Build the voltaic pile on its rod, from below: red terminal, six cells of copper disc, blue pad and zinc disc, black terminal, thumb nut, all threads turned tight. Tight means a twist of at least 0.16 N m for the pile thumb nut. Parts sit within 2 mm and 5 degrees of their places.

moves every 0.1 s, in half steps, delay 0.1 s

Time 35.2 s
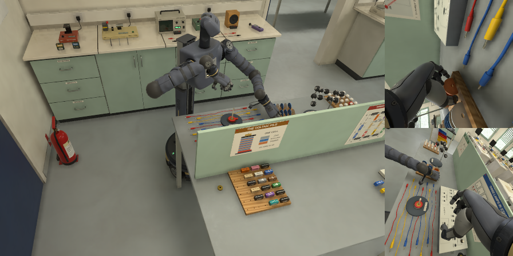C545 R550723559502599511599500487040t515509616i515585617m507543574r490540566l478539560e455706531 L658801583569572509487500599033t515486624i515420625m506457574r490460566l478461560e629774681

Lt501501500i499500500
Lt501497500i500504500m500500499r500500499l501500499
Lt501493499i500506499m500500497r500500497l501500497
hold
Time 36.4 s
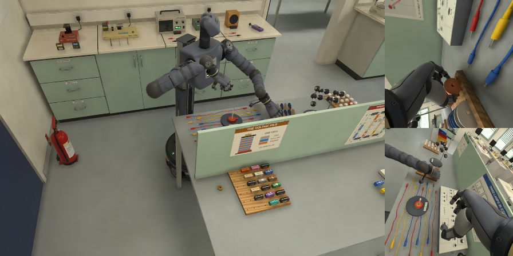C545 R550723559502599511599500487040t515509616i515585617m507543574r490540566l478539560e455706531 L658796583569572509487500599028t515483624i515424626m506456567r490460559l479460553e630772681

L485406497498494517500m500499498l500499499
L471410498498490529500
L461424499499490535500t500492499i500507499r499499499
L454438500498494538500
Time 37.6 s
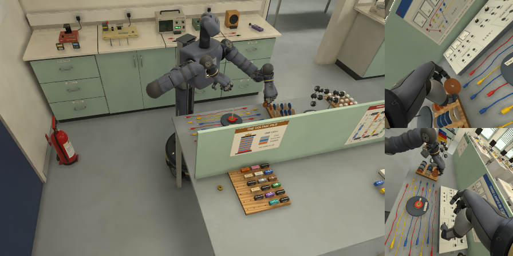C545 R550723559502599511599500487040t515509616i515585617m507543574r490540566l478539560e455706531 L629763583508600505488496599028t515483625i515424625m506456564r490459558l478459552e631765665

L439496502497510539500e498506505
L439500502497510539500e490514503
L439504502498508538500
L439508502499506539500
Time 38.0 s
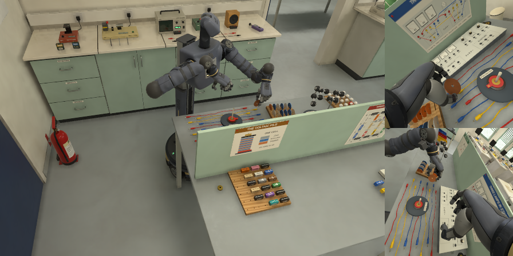C545 R550723559502599511599500487040t515509616i515585617m507543574r490540566l478539560e455706531 L615762583480598503496496600028t514483625i515424625m506456564r490459558l478459552e629768665

L441512501497506540500
L443516500497504540500
L448520502498502538500
L451526502498498538500
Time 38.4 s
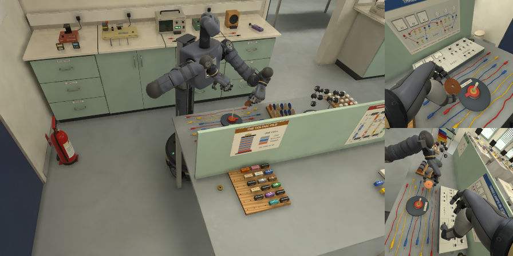C545 R550723559502599511599500487040t515509616i515585617m507543574r490540566l478539560e455706531 L601765583453588503501497600028t514483625i515424625m506456564r490459558l478459552e623776664

L460532502497494536500
L470538503496490534500
L483538503497492523500
L494534501499496510500
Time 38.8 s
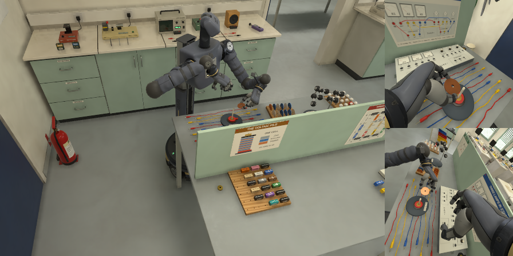C545 R550723559502599511599500487040t515509616i515585617m507543574r490540566l478539560e455706531 L591771584431573499497499600028t514483625i515424625m506456564r490459558l478459552e613786669

L500520500
hold
hold
hold
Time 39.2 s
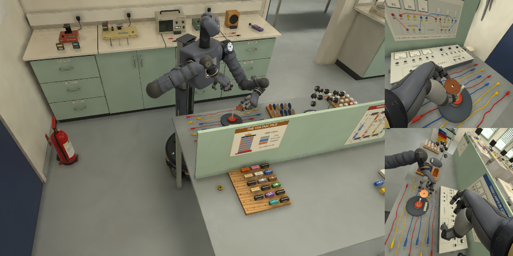C545 R550723559502599511599500487040t515509616i515585617m507543574r490540566l478539560e455706531 L590775584428570497496500600028t514483625i515424625m506456564r490459558l478459552e610789672

hold
hold
L500500500
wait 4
L494500501498500505500
L488502502500500512500
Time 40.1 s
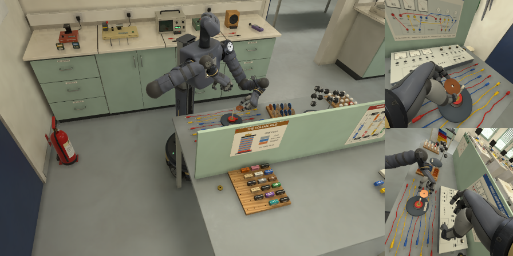C545 R550723559502599511599500487040t515509616i515585617m507543574r490540566l478539560e455706531 L590775584428569497496500600028t514483625i515424625m506456564r490459558l478459552e610789672

L482502505500500516500
L480502505499500519500e489512513
L478502506499500519500e498508522
L480502505499500519500e495508519
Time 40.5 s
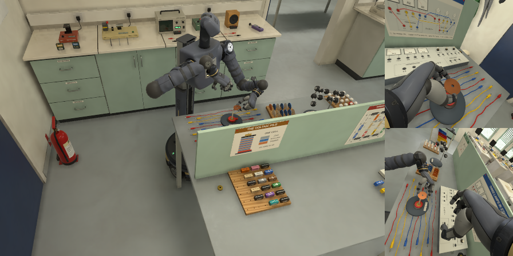C545 R549723559502599511599500487040t515509616i515585617m507543574r490540566l478539560e455706531 L586775584420560497496500600028t514483625i515424625m506456564r490459558l478459552e607792674

L482502505498500517500
L486504503499500514500
L488504500
L491508496
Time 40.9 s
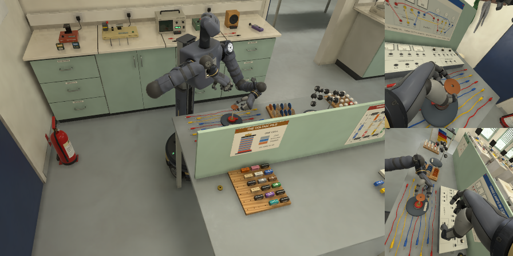C545 R550723559502599511599500487040t515509616i515585617m507543574r490540566l478539560e455706531 L582776585414551496496500600028t514483625i515424625m506456564r490459558l478459552e605794677

L493510495
L495510496
L499506498
L500504500
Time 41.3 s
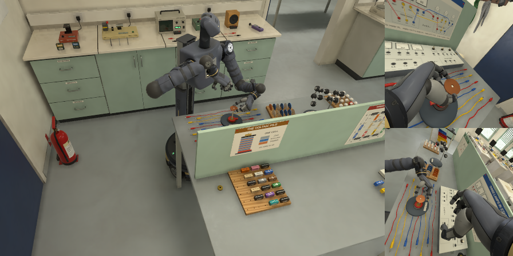C545 R550723560502599511599500487040t515509616i515585617m507543574r490540566l478539560e455706531 L581778584414551496496500600028t514483625i515425625m506456564r490459558l478459552e604794677

hold
L500502500
hold
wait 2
L500512500
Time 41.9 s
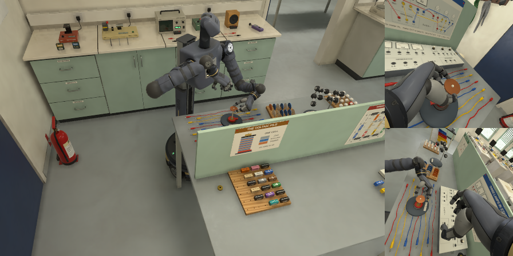C545 R550723559502599511599500487040t515509616i515585617m507543574r490540566l478539560e455706531 L581778584414551496496500600028t514483624i515425625m506456564r490459558l478459552e604795677

L500528500
L500550500
L500566500
L500574500t501491499i501506499r500499500
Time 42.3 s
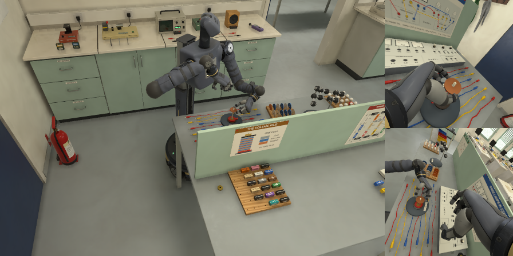C545 R550723560502599511599500487040t515509616i515585617m507543574r490540566l478539560e455706531 L581784584414551496496500600026t515483624i515427625m506456564r490459558l478459552e602796679

L498572501t500494499i500505499
L498556501
L500536500t500497500i500503500
L500518500t501503501i500497501m500500503r500500502l500500501
